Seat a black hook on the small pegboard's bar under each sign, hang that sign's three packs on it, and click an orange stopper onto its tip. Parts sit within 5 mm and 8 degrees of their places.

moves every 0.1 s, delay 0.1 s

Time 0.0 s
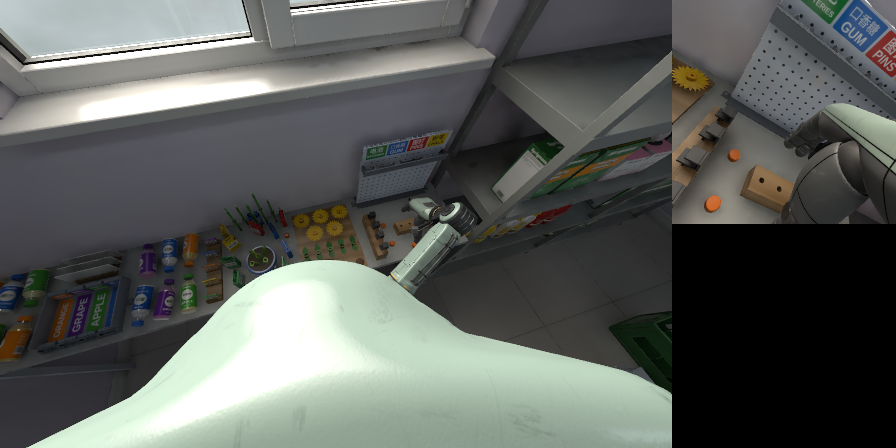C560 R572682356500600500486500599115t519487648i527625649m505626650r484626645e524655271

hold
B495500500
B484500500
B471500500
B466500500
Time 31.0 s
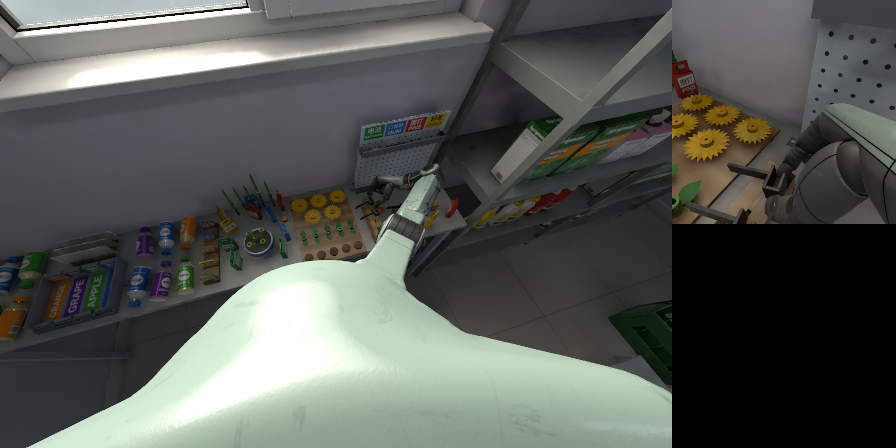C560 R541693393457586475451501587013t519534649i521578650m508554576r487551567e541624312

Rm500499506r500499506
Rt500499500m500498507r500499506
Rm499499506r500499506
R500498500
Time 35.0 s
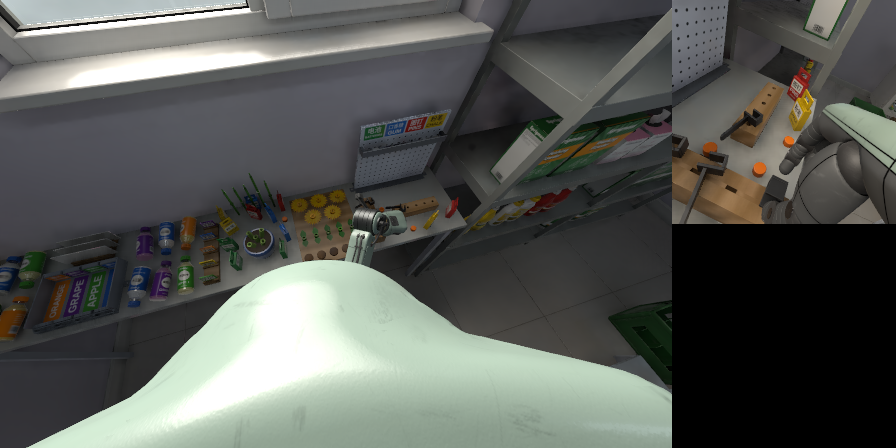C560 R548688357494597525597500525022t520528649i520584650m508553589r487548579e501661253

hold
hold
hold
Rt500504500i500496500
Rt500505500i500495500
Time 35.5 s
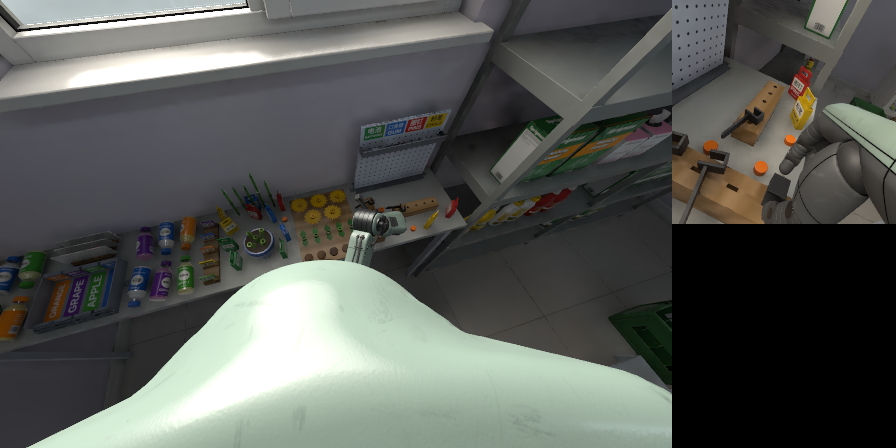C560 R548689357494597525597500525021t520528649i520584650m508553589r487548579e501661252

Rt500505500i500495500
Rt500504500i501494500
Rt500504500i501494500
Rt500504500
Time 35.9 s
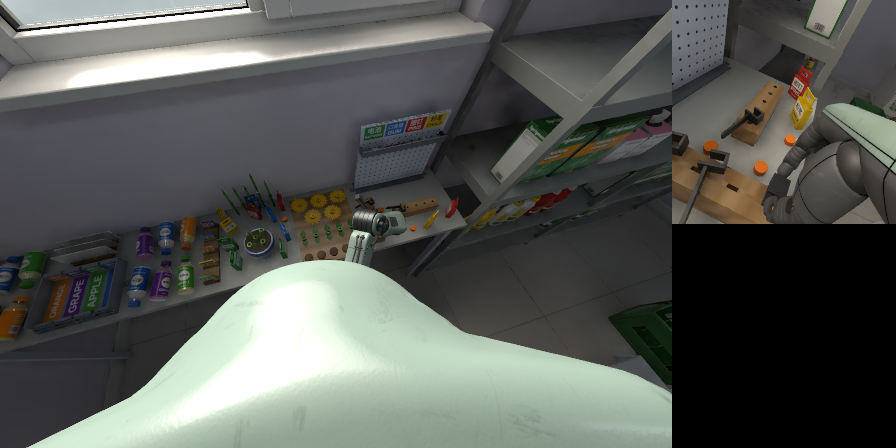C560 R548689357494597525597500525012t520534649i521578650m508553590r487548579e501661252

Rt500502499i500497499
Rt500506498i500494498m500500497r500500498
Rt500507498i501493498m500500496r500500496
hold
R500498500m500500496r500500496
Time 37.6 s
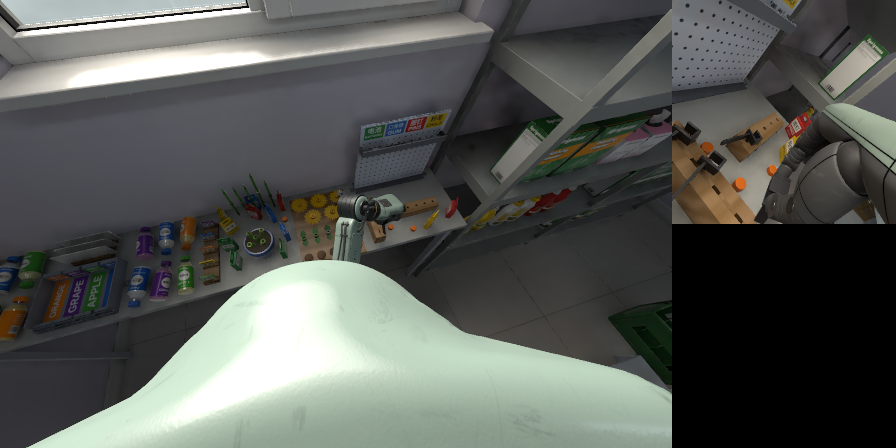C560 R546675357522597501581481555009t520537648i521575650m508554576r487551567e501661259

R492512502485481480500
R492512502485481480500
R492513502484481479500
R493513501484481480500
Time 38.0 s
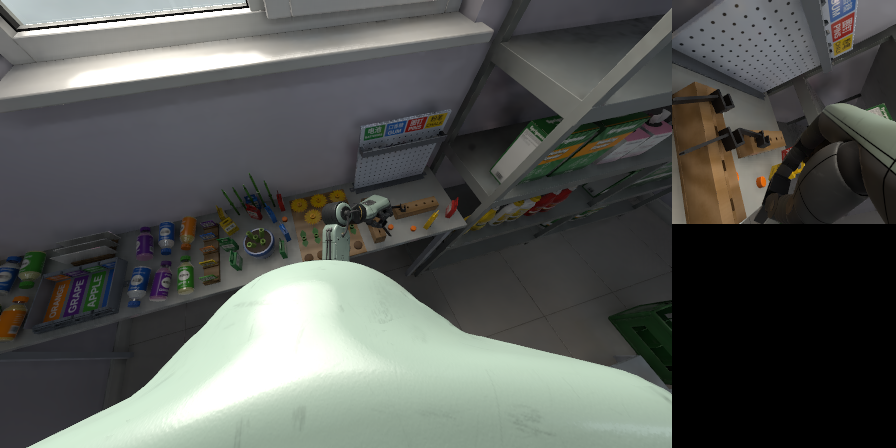C560 R544680358553584489554476581009t520537648i521575650m508554576r487551567e499661255

R493513500485481480500
R493513500485481480500
R493514500485482480500
R494514500486483482500
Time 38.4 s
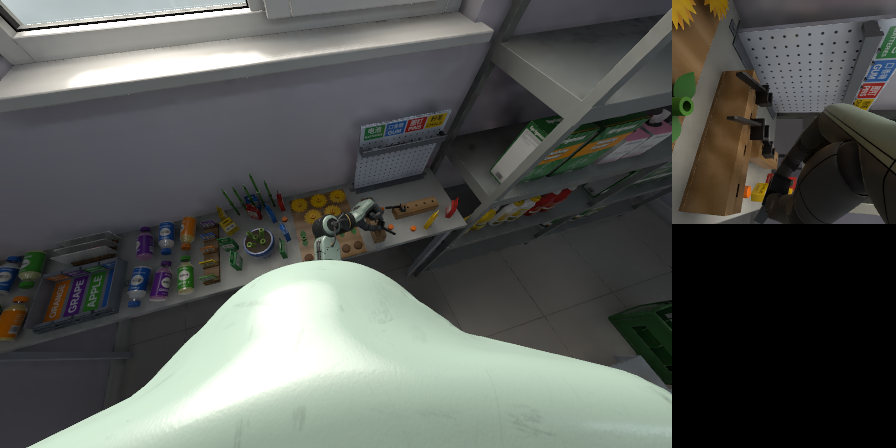C560 R542684359579560491522486597009t520537648i521575650m508554576r487551567e498662249

R496515499488486486500
R498514500492490490500t502506499i501493498r500501500
R499515500496495495500
R499514500498498498500
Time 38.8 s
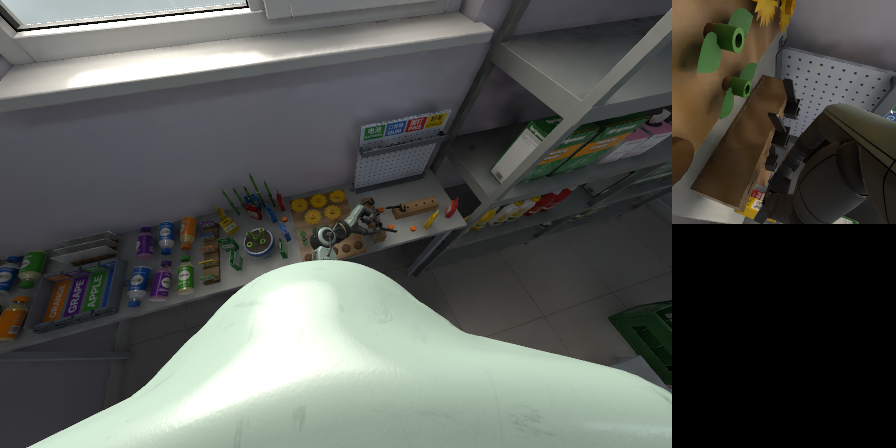C560 R541690359591542498502500600009t520536648i521575650m508554576r487551567e499662244

R499510500
R500506500
hold
hold
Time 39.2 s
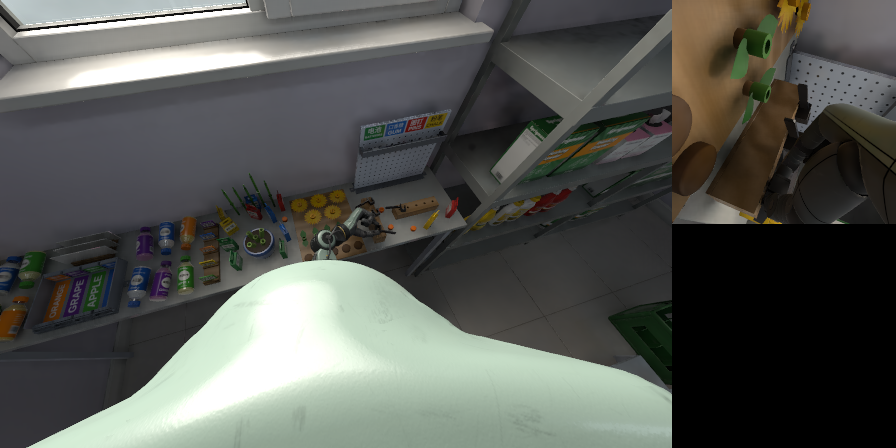C560 R541694359591541499501501600009t521536648i521575650m508554576r487552567e499662244

hold
Rt500503499i500497499
Rt499500500i500499500
Rt500499500i500501500
hold
Rt500499500i500501500
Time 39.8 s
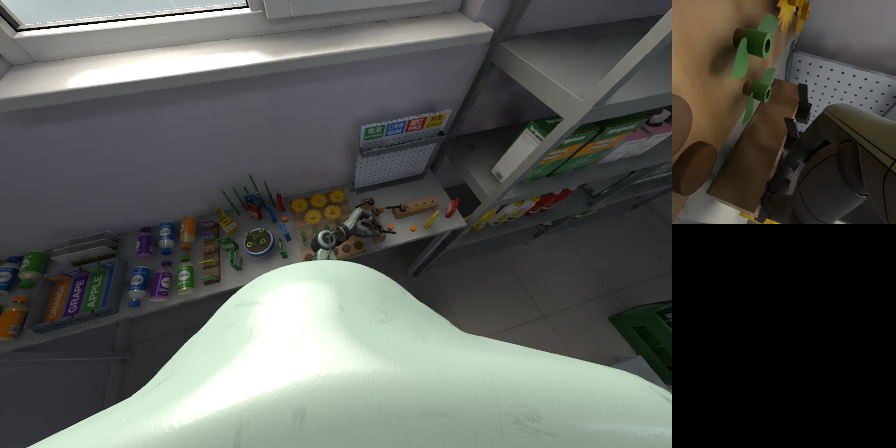C560 R541694359591542499501500600011t520535648i521576650m508554576r487552567e499662244

Rt500499500i500501500
Rt500495500i499505500m500500501r500500501
Rt500494500i499507500m500500502r500498505
Rm500498509r500497508
Rt499498500m500499510r500497508
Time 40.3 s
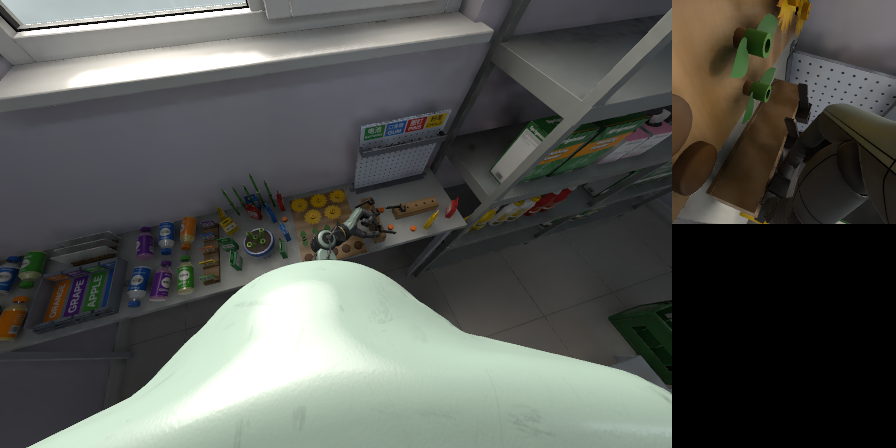C560 R541694359591542499501501600018t520531648i520581650m508554576r487551569e499662244

Rm500499509r500499506
Rm500500506r500500504
R498499500m500500503r500500503
R497496500m500500502
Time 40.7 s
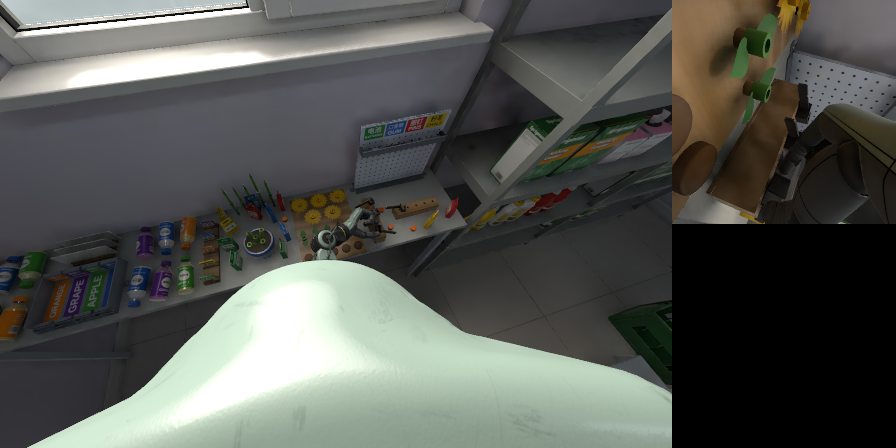C560 R541694359591542499501501600021t519528648i520584650m508552587r487548577e499662244

R494490500
R490483500
R490478500
R494476500
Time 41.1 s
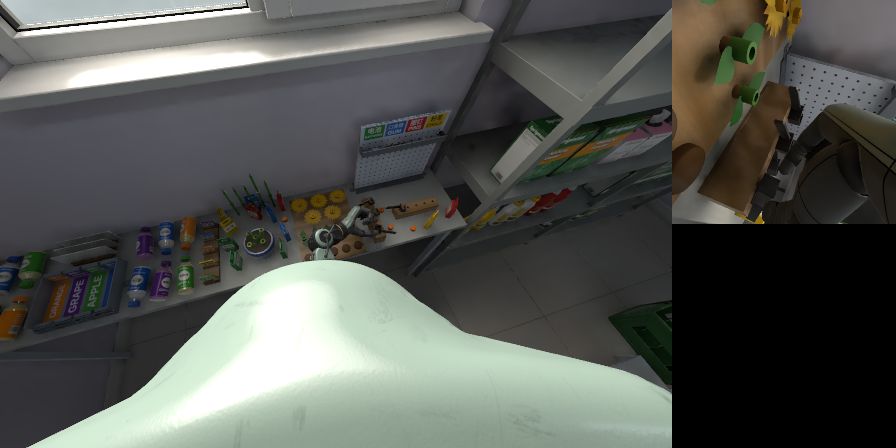C560 R538690359591542499501500600021t519528648i520584650m508552589r487548580e499662244

R498482500500500500500
R500492500
hold
hold
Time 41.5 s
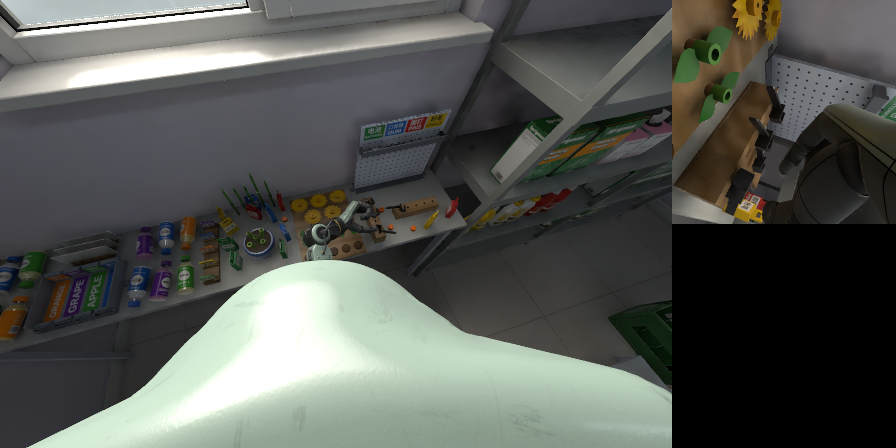C560 R536682359591542499501500600021t519528648i520584650m508552589r487548580e499662245

R500500500t500498500i500502500m500500501
Rt500490502i501512502m499501511
Rt500476502i504527502m498517540
Rt501470501i505533500m497550556
Rt500470498i506524498m499567545
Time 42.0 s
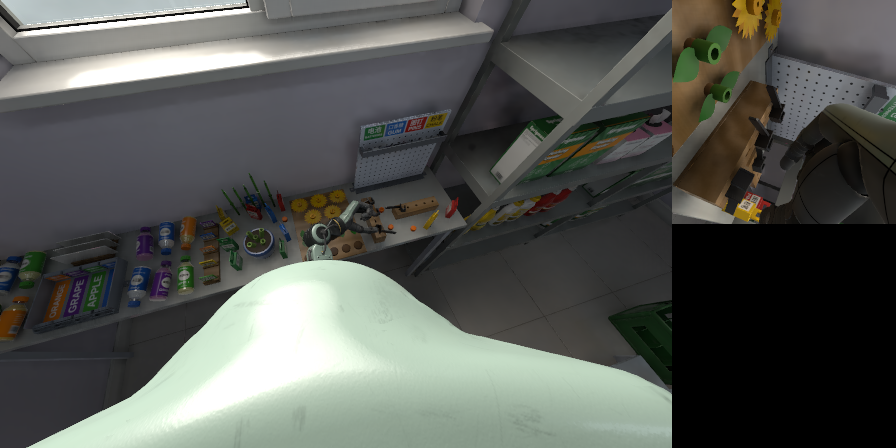C560 R536682359591542499501500600039t519518650i521598652m507553606r487548580e499662245

Rt500481497i507515497m502549519
Rm503527501
Rt500496499m502512499
hold
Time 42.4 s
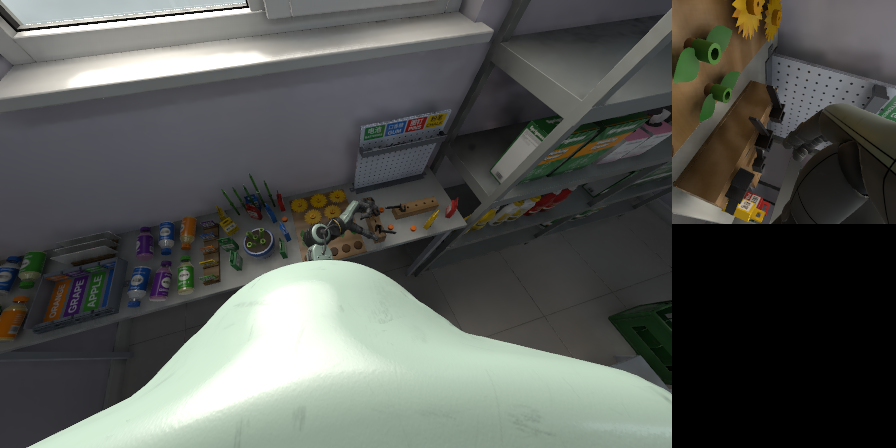C560 R536682359591542499501500600114t519488648i530624650m508618650r487548580e499662245

Rt500502501i500496501m500493501
R501499501500500501500t500506501i500493501m500488500
R502497503500500502500t500510501i500490500m500488500
R503495505500500503500t500511501i500490500m500491500
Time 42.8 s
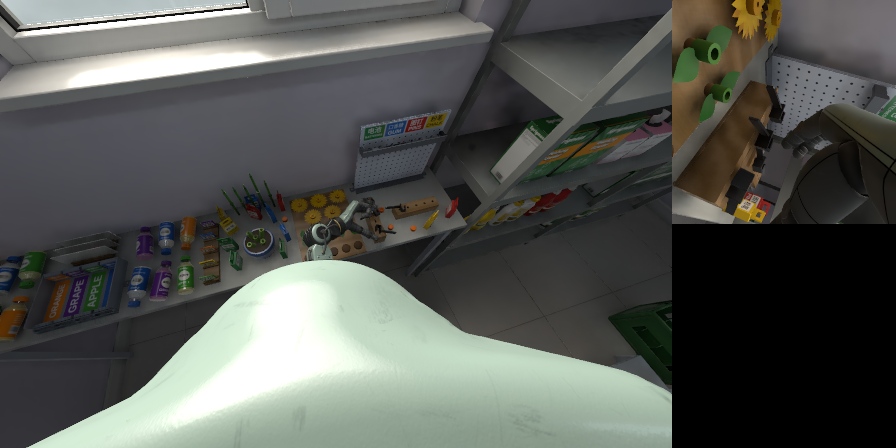C560 R536682359591542499501500600111t519489648i530620650m508617650r487548580e499662245

R504494506500500504500i500490500m500491500
R505493507501499505500t500506499i500490500m500490500
R505493508500499505500t500504499i500490500m500490500
R505494508500500505500t500507499i500490500m500489500
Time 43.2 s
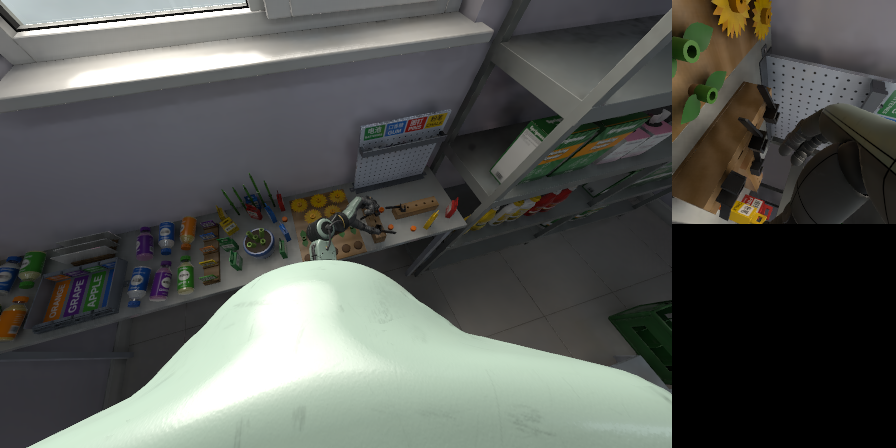C560 R538680361588548499501500600086t520501649i530607650m508605650r487548580e498662247

R506495508500500505500t500509500i500490500m500489500
R506496508500500505500t500509500i501489500m500489500
R505498509500500505500t500510500i501489500m500489500
R506499509500500505500t500510500i500489500m500489500
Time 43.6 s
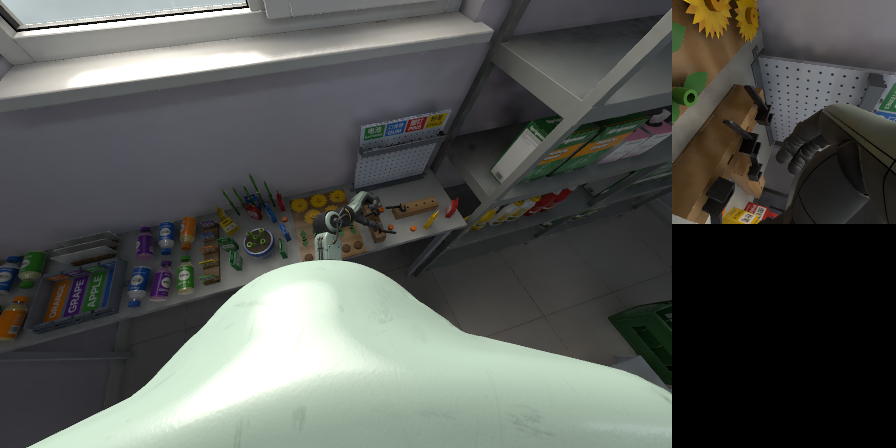C560 R540678365584554499500500600063t520511649i530594650m508591650r487548580e498662251

R506500508500500505500t500510500i500489500m500494500
R506501509501500505500t500510500i500494500m500495500
R506502509501500506500t500510500i500494500m500496500
R506502509500500506500t500511500
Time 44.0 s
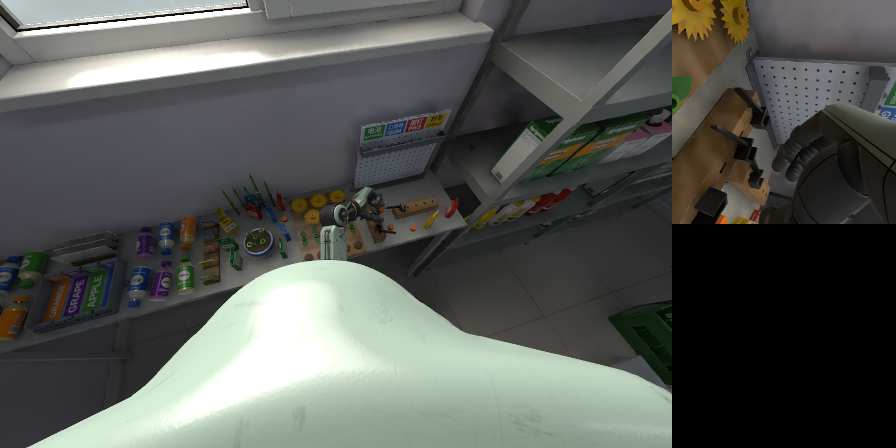C560 R542678369580560499500500600041t520521649i531582650m508582650r487548580e499661256

R506501509500500505500t500504499i499496499m500497499
R506501508500499505500t501514496i499492497m500492497r500500497
R506501509500499505500t500502500i500501500m501500500r500500501
R506502509500500505500t500504500i500499500m500499500r500501500
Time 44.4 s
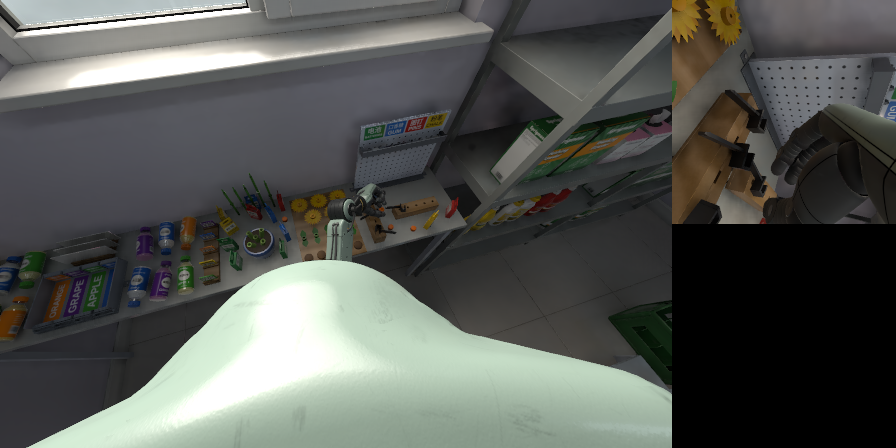C560 R545679373574567500500500600023t520534648i530575649m508576649r487548579e500661260

R506502509500500505500t500509498i500497499m500497499r500501498
R506501509500500505500t500499501i500502501m500502501r500500501
R506502509500500505500r500499501
R506502508500500505500
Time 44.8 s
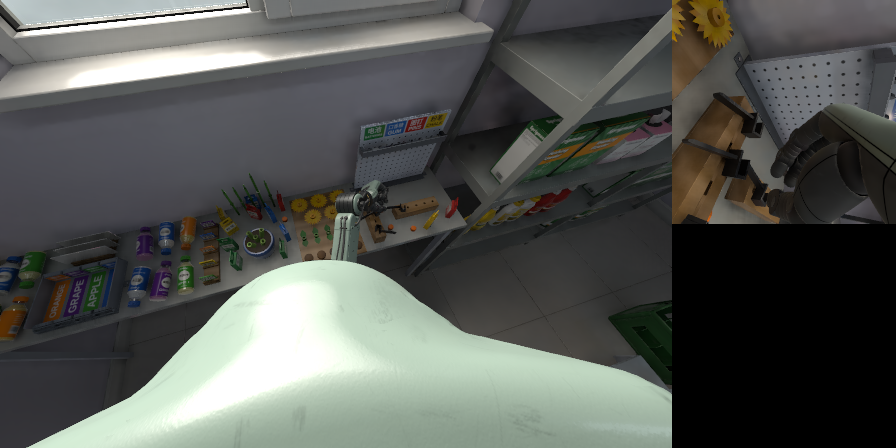C560 R548680377569573500500500600013t520541647i530573649m508573648r487549578e501660265

R506501508501500505500i500501500
R506503508501500505500
R506504508500500505500
R505504508500499505500
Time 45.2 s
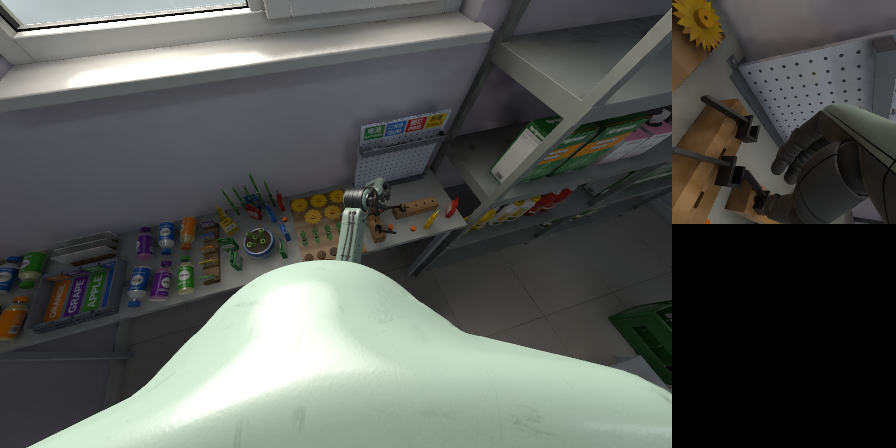C560 R550682381563578500500500600023t520535649i530577650m508577650r487548579e503659269

R505506507500499506500
R505506506500500506500
R505506506500500505500
R505507506500500505500
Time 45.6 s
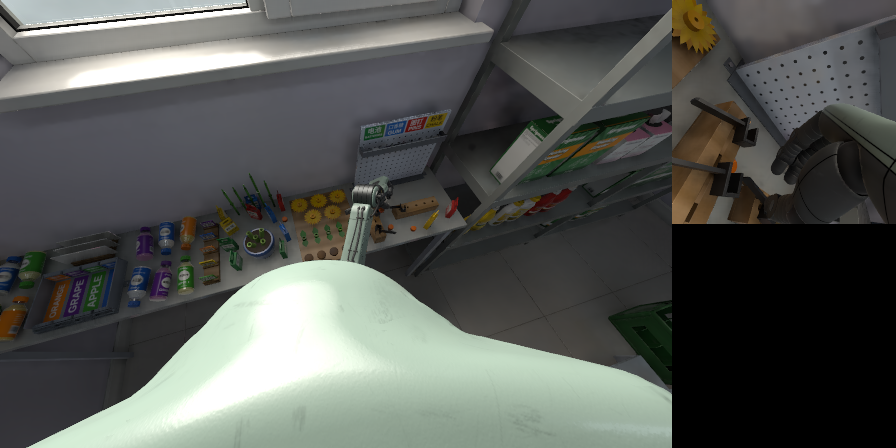C560 R552684384556583500499500600023t520535649i530577650m508577650r487548579e505658273

R504507506501500505500
R504507506501500505500
R504507505500500504500
R503506504500500503500
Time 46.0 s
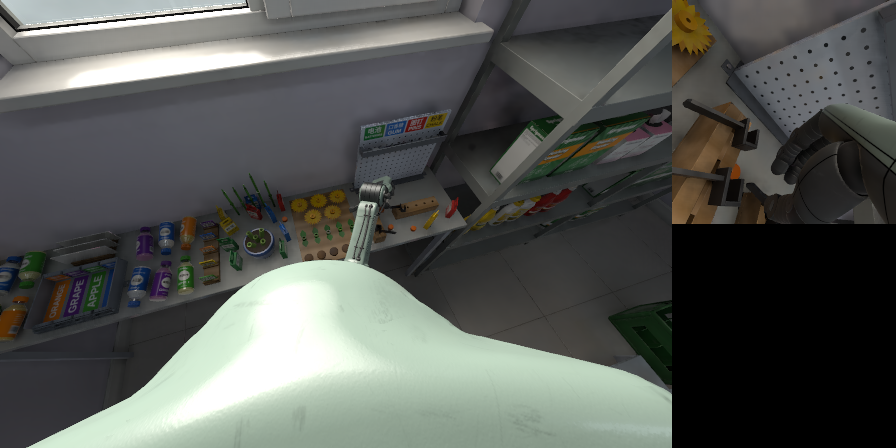C560 R554687386551586500500500600023t520535649i530577650m508577650r487548579e507657276

R501503503500500502500
hold
hold
hold
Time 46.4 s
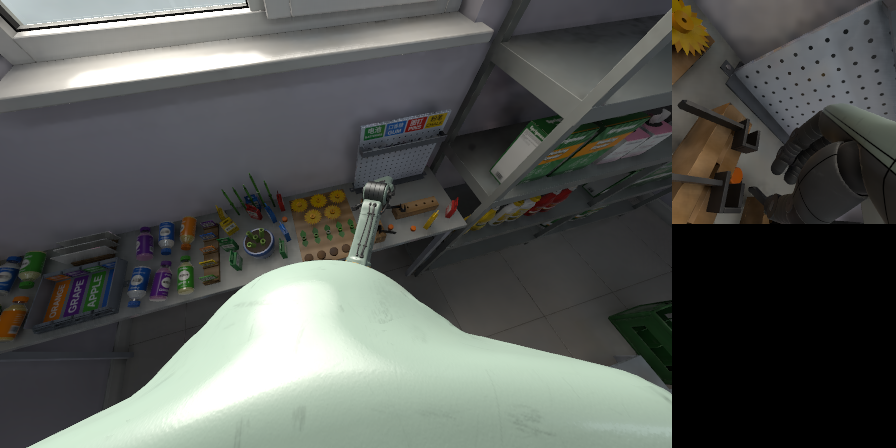C560 R554690388547588500500500600023t520535649i530577650m508577650r487548579e508656277

R504505499
R507511500500501500500
R508514500
R508514500500501500500
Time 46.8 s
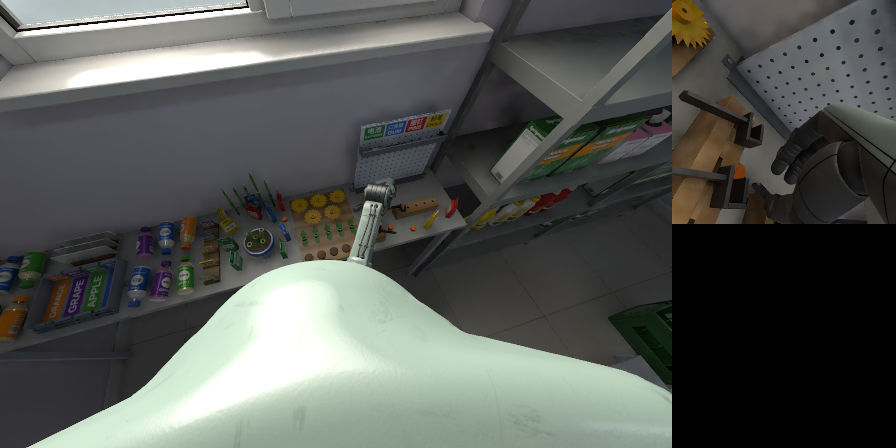C560 R557693388547588500500500600023t520535649i530577650m508577650r487548579e509656277

R507514500
R506512500
R504509500
R503506500
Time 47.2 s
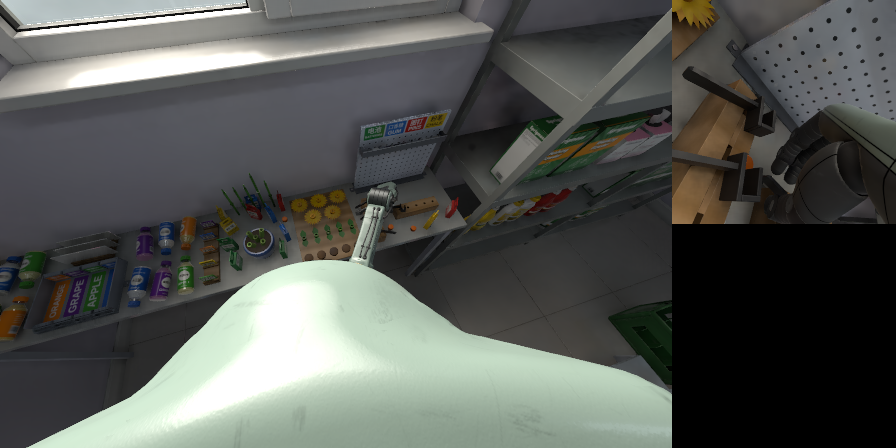C560 R560698388547588499501500600023t520535649i530577650m508577650r487548579e509656277

hold
hold
hold
Rt500505500i500496500m500496500
Rt500507500i500495500m500494500
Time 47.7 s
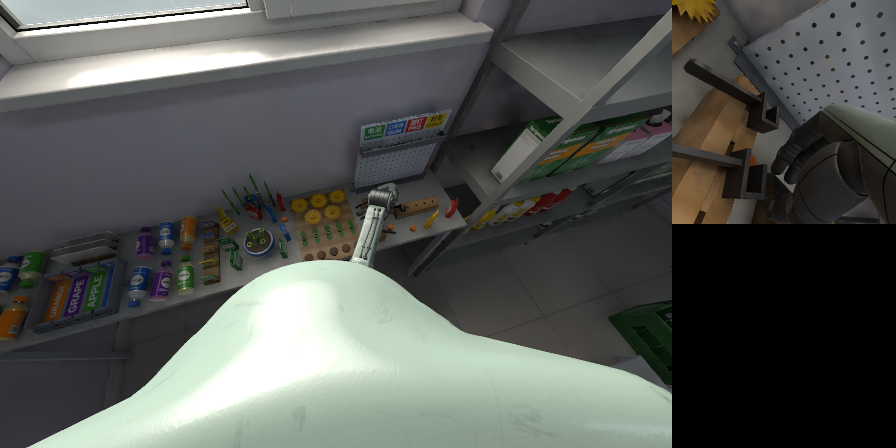C560 R560699388547588499501500600023t520535649i530577650m508577650r487548579e510656277

Ri500495500m500494500
Rt500506500i500494500m500494500
Rt500505500i500495500m500494500
Rt500505500i500494500m500499500
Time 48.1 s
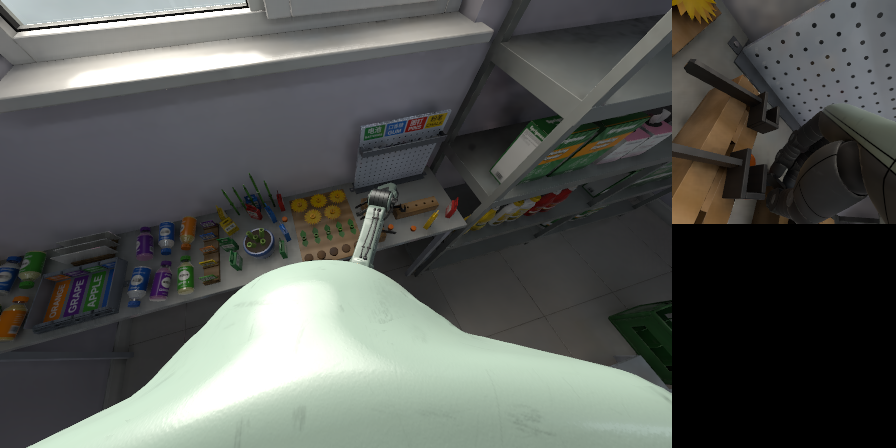C560 R560699388547588499501500600010t520542649i530571650m509571650r487548579e509656277

Rt500506500i500494500
Ri500494500
Rt501510496i499496497m499493497r500500499
Rt502519492i498492496m499487495r500500497
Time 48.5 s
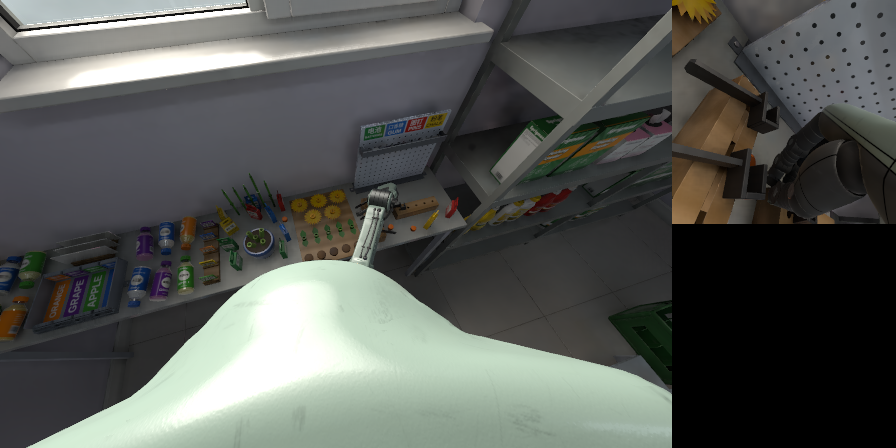C560 R560699388547588499501500600002t520547650i531566651m509570651r487548579e509656277

Rt503527487i497488494m499484492r500500496
Rm499486493
R500498500i497486494m498487494r500500497
R500494500t503525489r500500497
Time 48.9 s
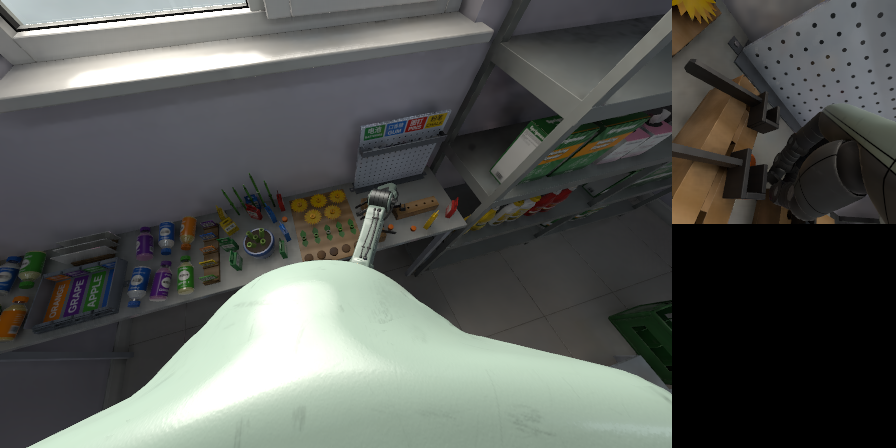C560 R560699388547588499501500600000t520549648i530566650m509566649r487548576e509656277

R502487501499499499500r500500497
R504479502497496497500r500501497
R508473505492492493500m500488494r500501497
R512470507487487488500
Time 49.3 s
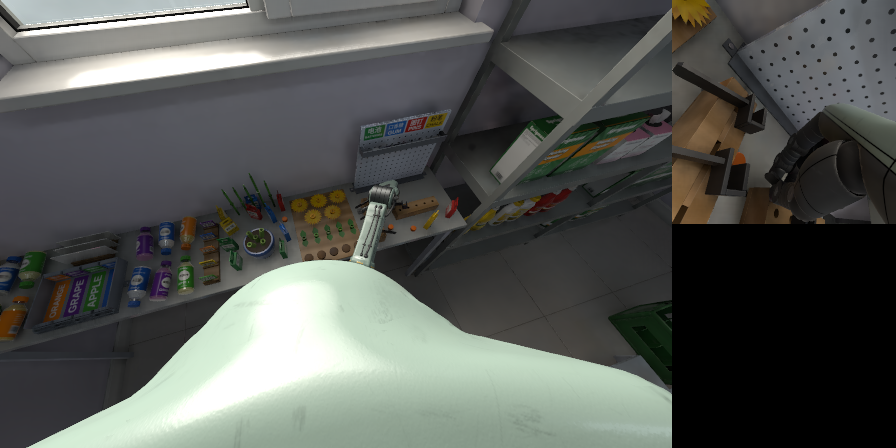C560 R561695388548588499500501600000t520549648i530566650m507566650r487548573e510655279

R516469510485484485500r500501497
R517470510483482484500
R518470509483482483500
R518470509483482483500r500502499
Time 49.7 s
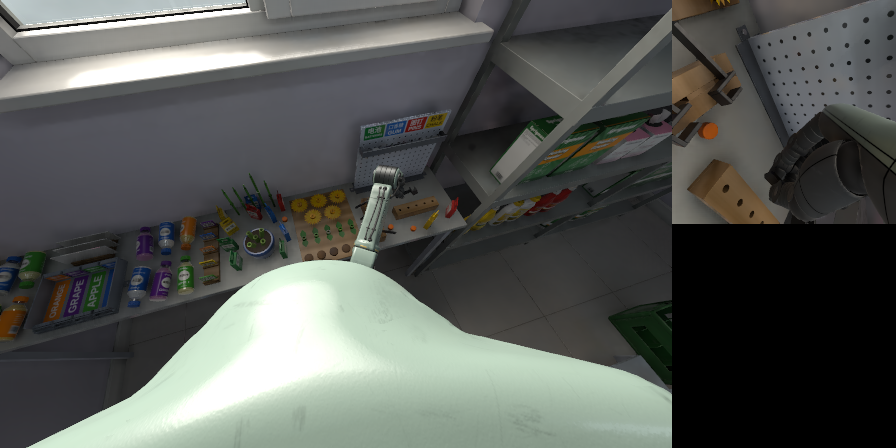C560 R568680392567574495478526594000t520549648i530566650m509566650r487550568e514650290

R518470509483482484500
R518470508483482484500
R519470508483482483500
R519470508482482483500
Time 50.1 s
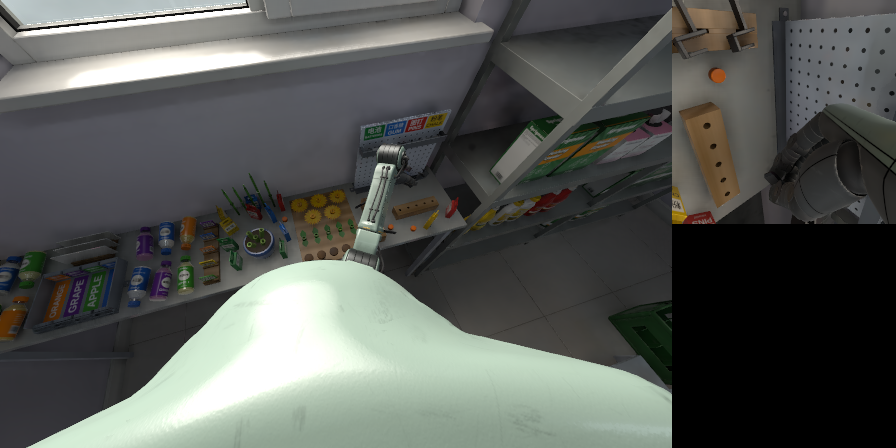C560 R577666396584554499465556575000t520549648i530566650m509566650r487552567e517644300

R519470508482482483500
R519471507483481483500
R519473509483481483500
R519475512483482483500
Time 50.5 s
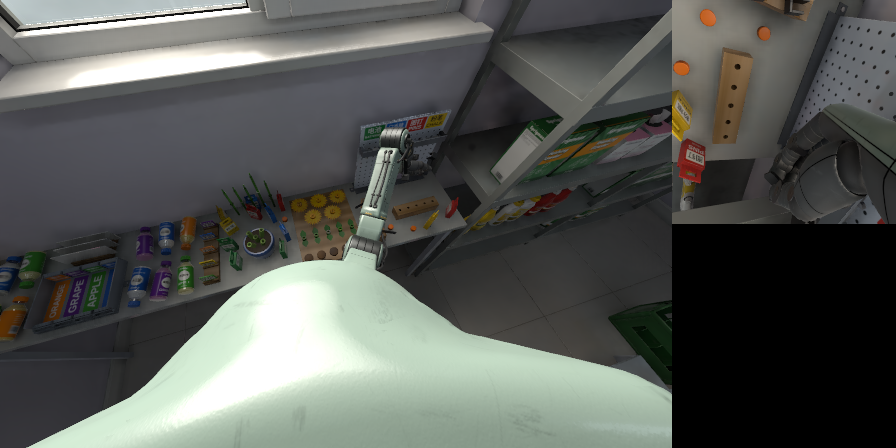C560 R586652400594532514465582546000t520549648i530566650m509566650r487552567e519639307

R519480515483482483500
R518484519483482483500
R517488524483482484500
R516492528483482484500
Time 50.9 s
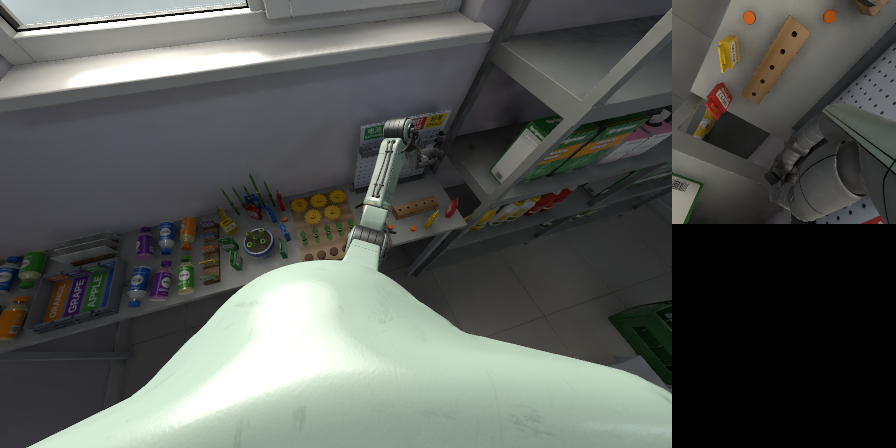C560 R595642407593514534480597514000t520549648i530566650m509566650r487552567e521634312

R515496526485484485500
R511498521489487489500
R506500512494492494500
R502500504498497497500
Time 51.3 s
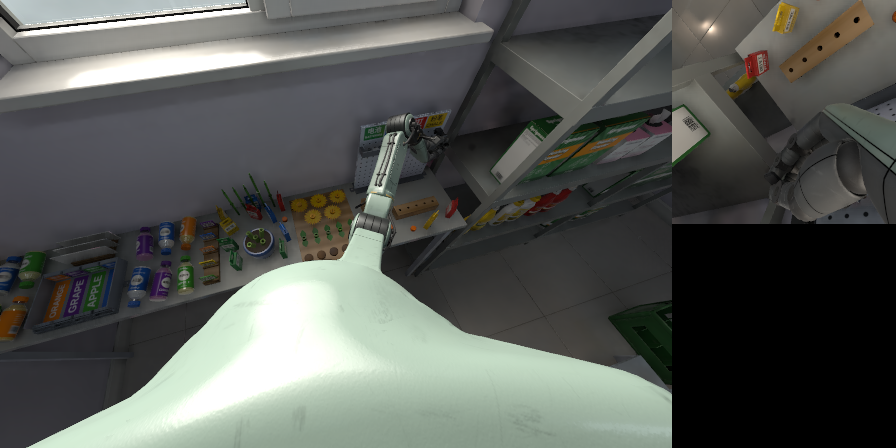C560 R601639419584505553501599489000t520549648i530566650m509566650r487552567e523627317

hold
R499500500
hold
R500501501499501503500
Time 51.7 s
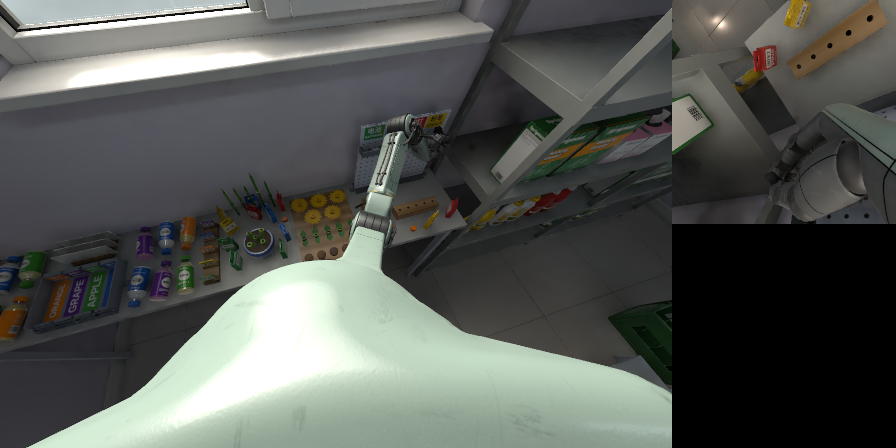C560 R601639421583504556504599487000t520549648i530566650m509566650r487552567e523627318

R500503502499503507500
R500505502499504507500
R500507502
R499507502
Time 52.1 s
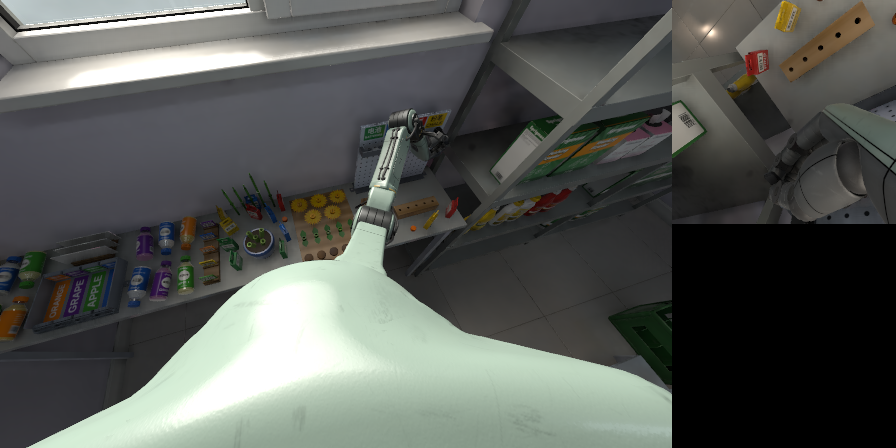C560 R601641421585510552497599486000t520549648i530566650m509566650r487552567e524624321

R498504503
R498503503
R500503501
R500504500
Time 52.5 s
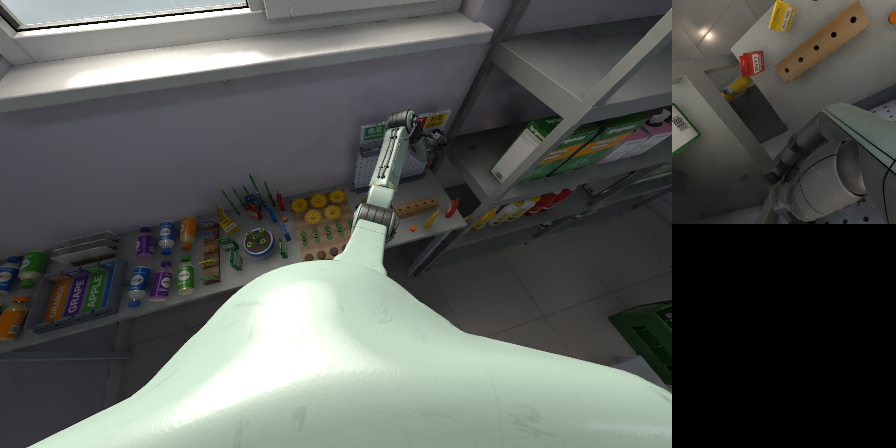C560 R601643422585511552496599486000t520549648i530566650m509566650r487552567e524623321

R500506499
R500507499
R500508499501500501500
R500508499503500501500t502525489
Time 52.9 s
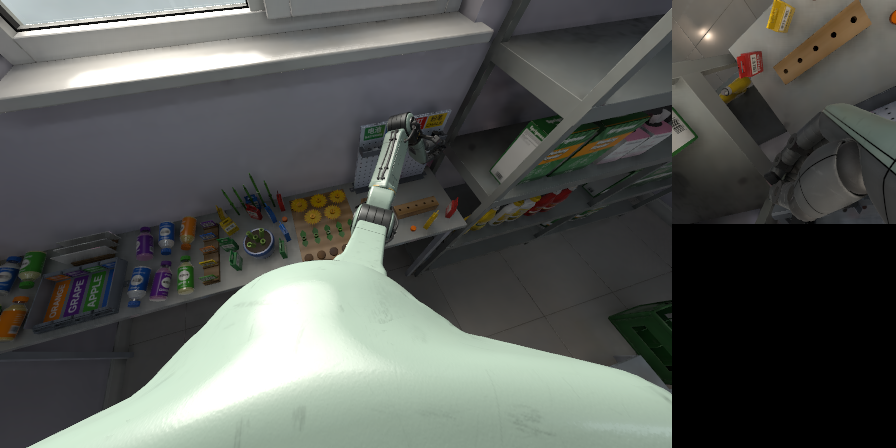C560 R601646422585511552496599486000t520549648i530566650m509566650r487552567e524623321

R500509499505500501500
R500509499505500501500
R500507500505500501500
R500504500504499501500
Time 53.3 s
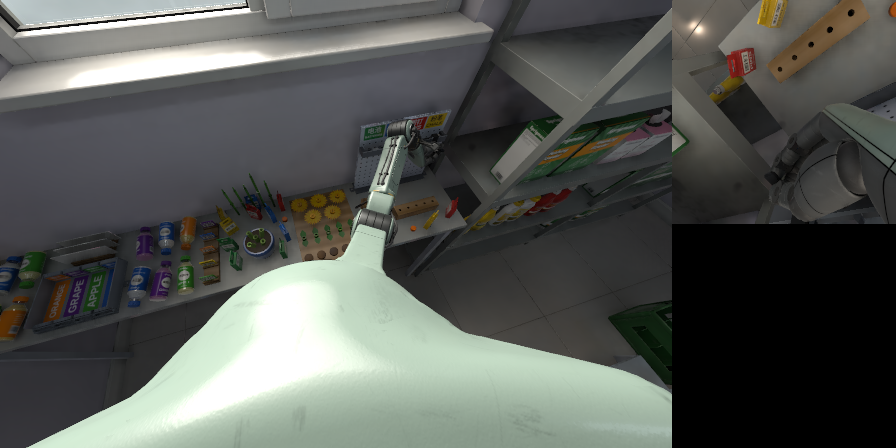C560 R601650422585509552494599492000t520549648i530566650m509566650r487552567e524626318

hold
hold
hold
Rt501519493i498489496m499491496
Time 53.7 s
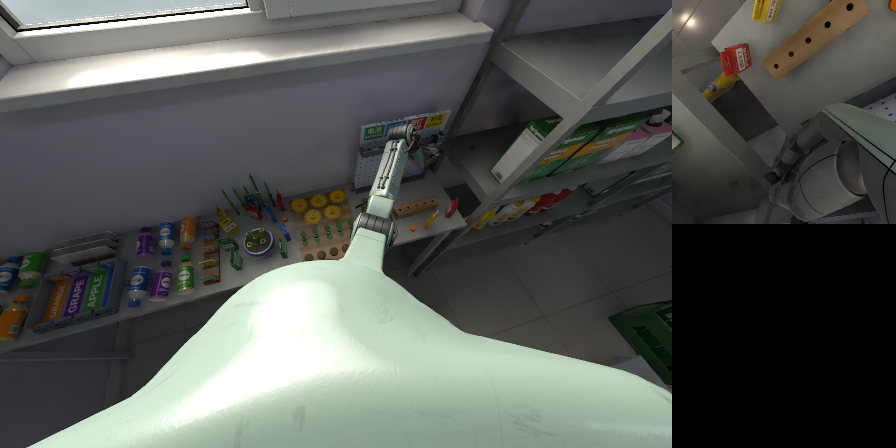C560 R601651422584508553493600496000t520549648i530566650m509566650r487552567e524628317

Rt500507498i499496499m500497499
R500500500t500499500i500501500m500501500
hold
Ri500501500m500501500
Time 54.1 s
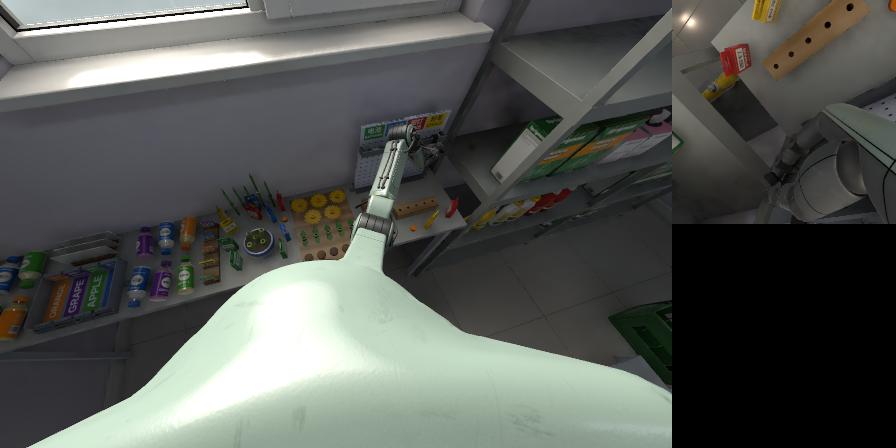C560 R601651422584508553493600495001t520547649i530567650m509567650r487552567e524628317

Rt500500499i500501500m500501500
Rt500498500i500503500m500503500
Rt500492500i500507500m500507500r500499503
Rt500489500i500510500m500509500r500499506
Ri500507500r500499506
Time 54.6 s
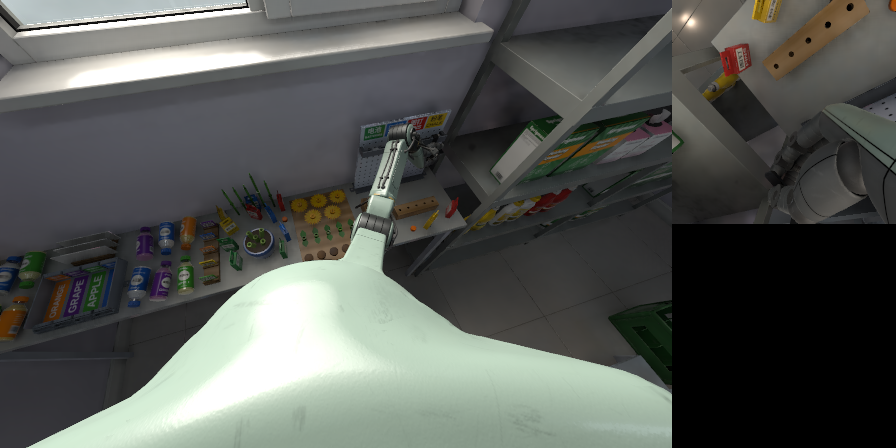C560 R601651422584508553493600495008t520544648i530571650m509571650r487552568e524628317

Rr500499506
Rr500499505
Rr500498505
R498500498
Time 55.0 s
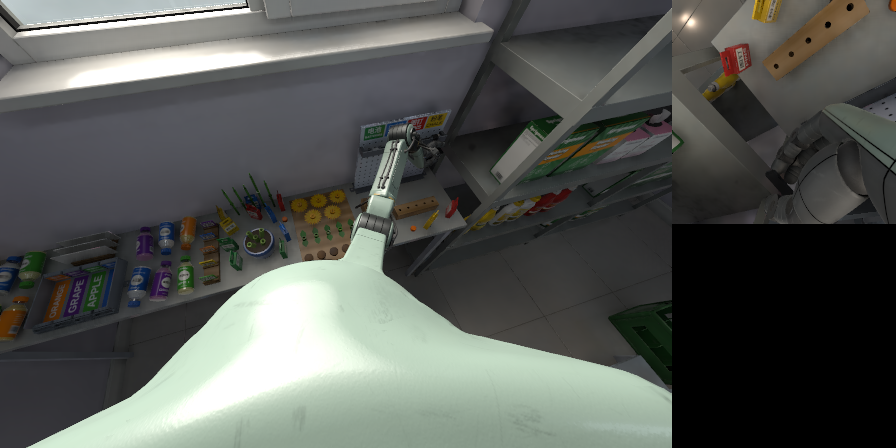C560 R601651422584508553493600495023t520535648i530578650m509578650r487550576e524628317

R495499496500501500500r500499502
R490499492500501501500
R484500487501502503500
R478504483504504506500
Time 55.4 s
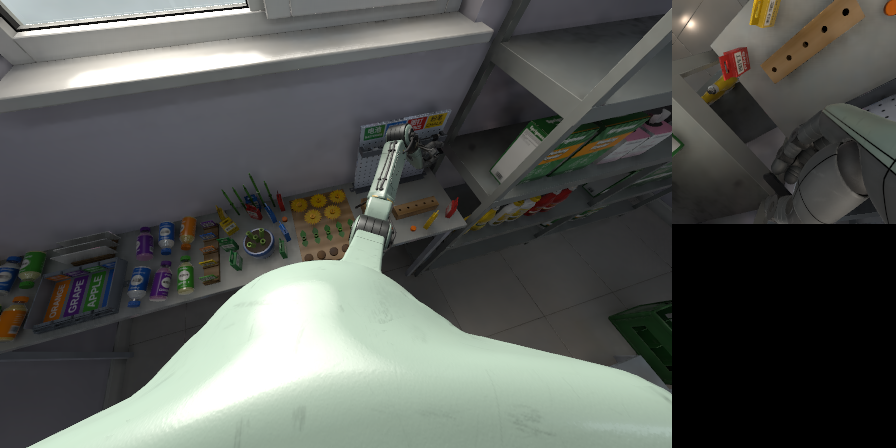C560 R599650420584509553492600495024t520535648i530578650m509578650r487548579e523630315

R473507481506507510500
R467512478509511515500
R463515477511514519500
R462517476512515522500
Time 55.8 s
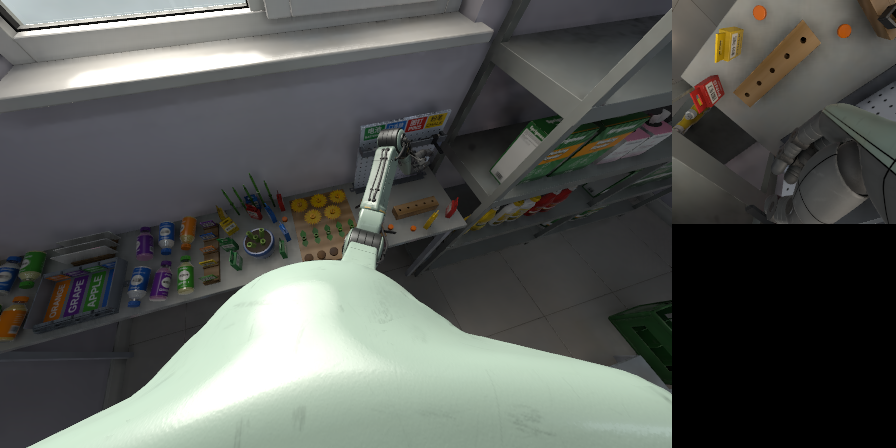C560 R587654411587518545477597506024t520535648i530578650m509578650r487548580e518637309

R462517476512516523500
R462518475512516523500
R462518475512515522500
R462518475512515522500
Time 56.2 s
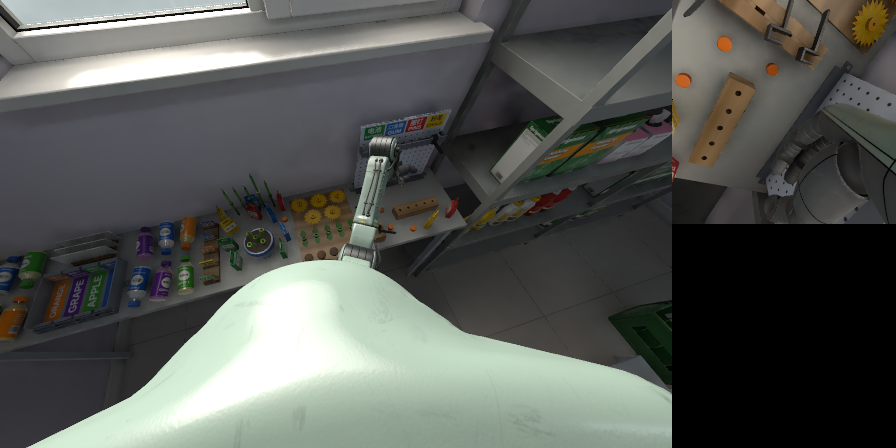C560 R570662400586540530451581531024t520535648i530578650m509578650r487548580e514644301

R463518475513516523500
R463519474513516523500
R463519474512516523500
R463519474512516523500
